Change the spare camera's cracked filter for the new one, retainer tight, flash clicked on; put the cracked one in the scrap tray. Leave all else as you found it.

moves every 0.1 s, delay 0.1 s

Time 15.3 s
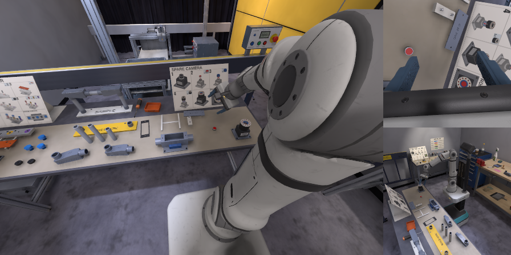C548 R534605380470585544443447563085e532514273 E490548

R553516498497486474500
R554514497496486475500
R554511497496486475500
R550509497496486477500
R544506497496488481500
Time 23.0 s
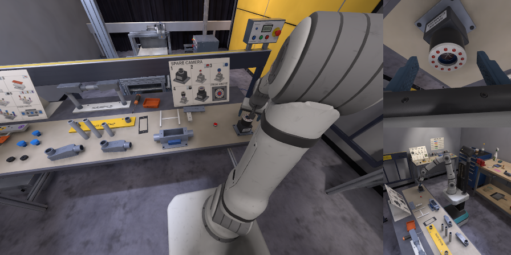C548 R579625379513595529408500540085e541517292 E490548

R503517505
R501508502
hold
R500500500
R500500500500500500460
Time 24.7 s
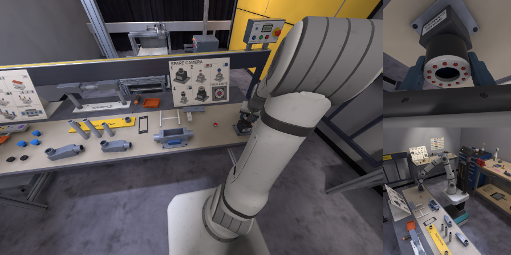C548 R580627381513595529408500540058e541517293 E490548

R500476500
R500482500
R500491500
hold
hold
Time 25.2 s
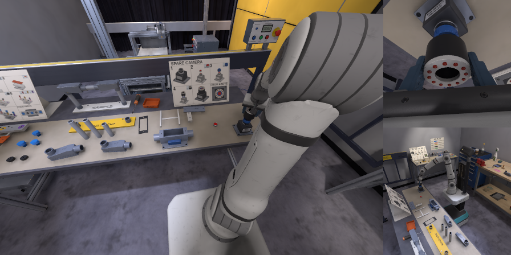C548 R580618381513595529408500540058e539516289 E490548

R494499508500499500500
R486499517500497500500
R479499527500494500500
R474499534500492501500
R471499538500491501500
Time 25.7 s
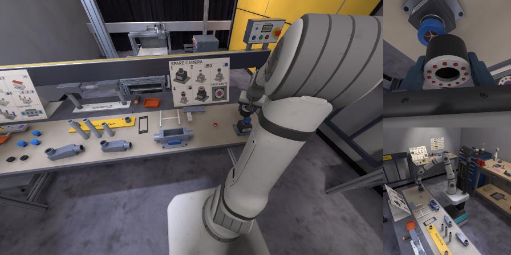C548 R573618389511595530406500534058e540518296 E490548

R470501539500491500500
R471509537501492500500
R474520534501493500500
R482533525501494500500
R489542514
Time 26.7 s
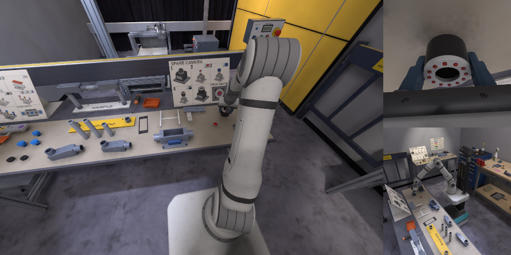C548 R556644411506595531401500517058e540529322 E490548

R500509500
R500504500
hold
hold
R500502500500500500516
hold
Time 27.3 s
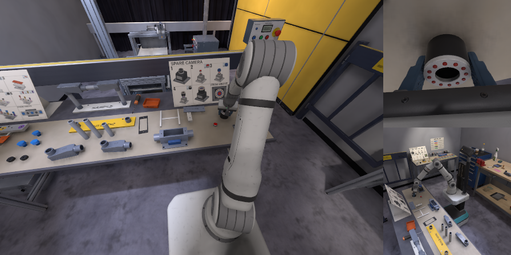C548 R556647412506595532401500517058e540530324 E490548

hold
hold
hold
hold
R500494498500500500511
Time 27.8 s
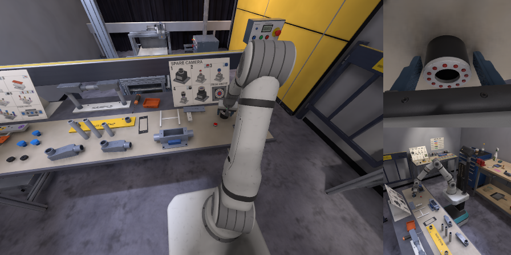C548 R556648411506595532401500517074e540530324 E490548

R499485495
R499472492500502501500
R499461490498505501500
R500454490496512502500
R502453491495521504500
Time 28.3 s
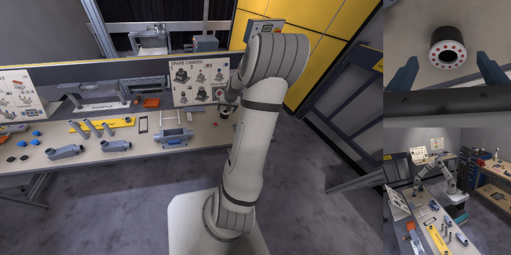C548 R556631408507596529403499526085e538524314 E490548

R506461490495531507479
R510473488497540510500
R512485486498545511500
R513492485499546510500
R513496485499546510500
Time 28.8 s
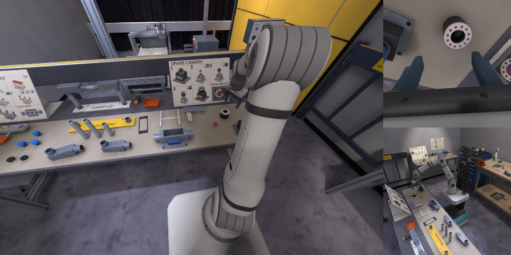C548 R561618401507598518448488584064e539522307 E490548

R513498485499547510500
R513499485499547509500
R513499485499546507500
R513499485498547507500
R513499485498547507500
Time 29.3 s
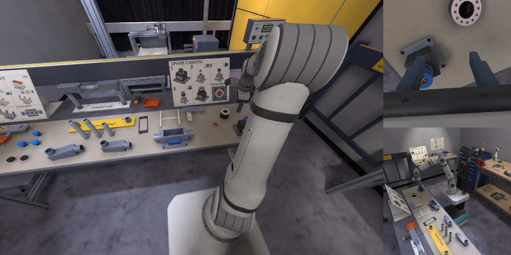C548 R568617392504599511534488593064e541521304 E490548

R513499485498547506500
R513499485498547505500
R513499484498547504500
R513499484497547504500
R512499485497545503500
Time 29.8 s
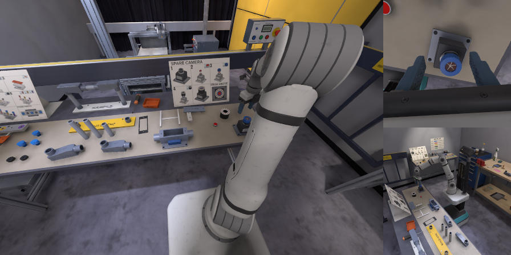C548 R575616384502600504595497532064e543520302 E490548

R511501487497541502500
R509504490498532502500
R506508494499520501500
R503509497499510500500
hold
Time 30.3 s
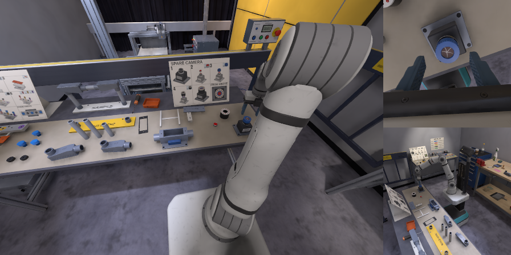C548 R579619379500600500598500481064e545520302 E490548

R500501500
hold
hold
R500511500
R500522500
R500524500
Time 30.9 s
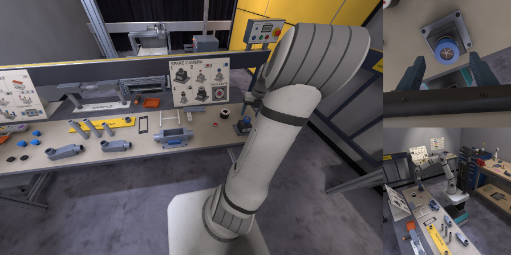C548 R579623379500600500598500481064e546521304 E490548

R500518500
R500510500
hold
R500500500
R500499500500500500466
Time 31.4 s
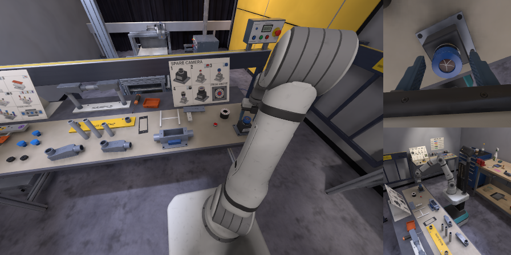C548 R579630379500600500598500481064e547522306 E490548

hold
R500500500
hold
hold
hold
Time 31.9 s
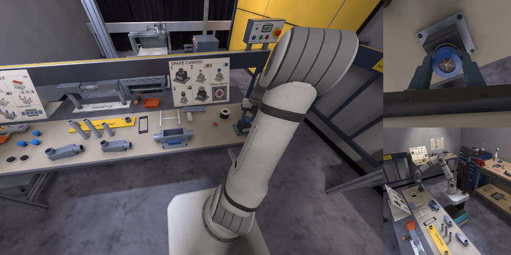C548 R579630379500600500598500481040e547522306 E490548

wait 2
R500500500500477500500
R500500500500454500500
R500500500500445500500
R500500500500444500500
R501500500500445499500
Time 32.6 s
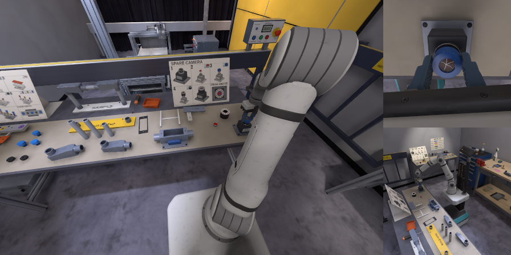C548 R579630379500600500590500544040e547522306 E490548

R501500500500445499500
R501499500500445500500
R501499500501445500500
R502499501501445499500
R502499501501444499500
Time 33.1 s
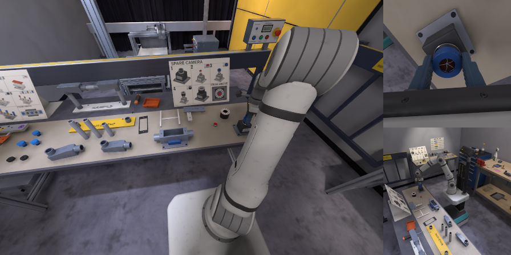C548 R579629379499600500507500600040e547522306 E490548

R502499501501444499500
R502499502501445499500
R501499502501445499500
R501499502501445499500
R501499502501445500500
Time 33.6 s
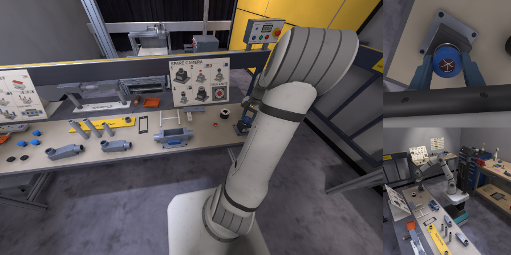C548 R579629379500600499417500556040e547522306 E490548

R501499502501445500500
R501499503501445500500
R500499503501445500500
R500499503501444500500
R500499503501444500500
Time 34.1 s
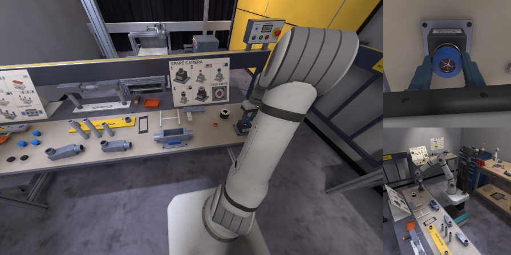C548 R579629379500600499410500457040e547522306 E490548

R499499502501445500500
R499499502501445500500
R499499502501445500500
R499499502501445500500
R499499502501445500500
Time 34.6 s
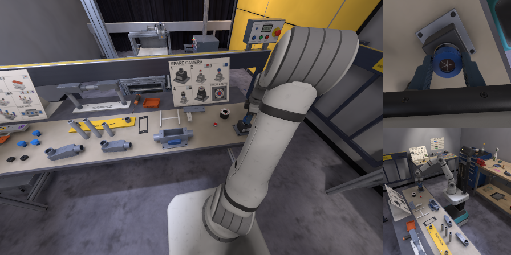C548 R579629379500600499492499400040e547522306 E490548

R499499501501445500500
R499499501501445500500
R499499501501448500500
R499499500501467500500
hold
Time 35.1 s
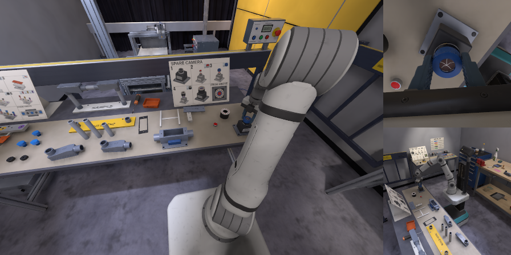C548 R579629379500600500578500438040e547522306 E490548

hold
hold
R499499500500500501510
hold
hold
